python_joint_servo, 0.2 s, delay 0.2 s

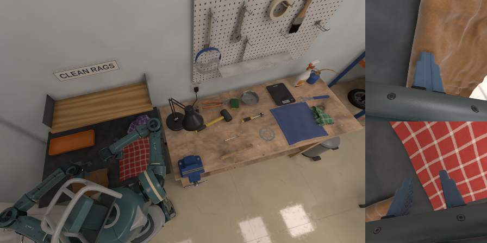R joints 98 33 -91 126 -97 94 -54, 376 -96 131, 25 -7 -97, -55 -83 -8, 40. L joints 95 42 -103 112 90 -80 -40, 416 155 53, 0 1 -100, -94 34 0, 0. Torso joints 424. Base. Camera -163 -303 1218, 41 -23 -88, -55 -83 -4
right.servo_j([1.713, 0.575, -1.593, 2.192, -1.686, 1.632, -0.939])
right.gripper.move(0.040)
left.servo_j([1.663, 0.735, -1.806, 1.952, 1.564, -1.389, -0.703])
left.gripper.move(0.000)
torso.move(0.424)
base.move(0.000, 0.000, 0.000)

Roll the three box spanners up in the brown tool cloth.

left.servo_j([1.659, 0.734, -1.807, 1.950, 1.561, -1.387, -0.703])
